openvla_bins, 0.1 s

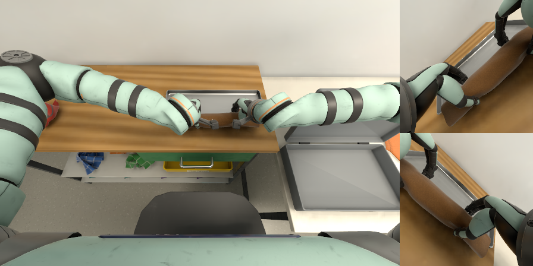R 127 -52 542, -14 45 88, -7 -89 45, 38, tips 14 14 105, 19 65 106, 4 65 106. L -7 -49 540, 14 45 88, -4 89 -45, 39, tips 13 -11 105, 16 -62 105, 3 -62 106. Base. Head 0 55. Camera 1354, 0 -47 -88

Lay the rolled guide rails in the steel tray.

128 125 130 128 128 128 75 128 128 128 128 128 128 128 128 128 128 125 130 128 128 128 76 128 128 128 128 128 128 128 128 128 128 128 128 128 128
